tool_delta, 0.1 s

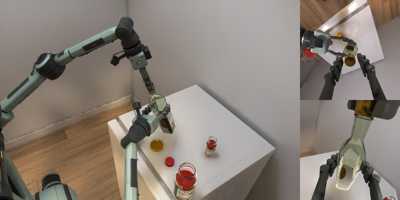R 41 660 698, 42 22 88, 89 -28 -36, 61. L -2 536 691, 31 95 5, -22 3 98, 46. Camera 832, 0 66 75, 100 0 0

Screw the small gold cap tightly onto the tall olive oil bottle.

R501500499500500500487 L501500497
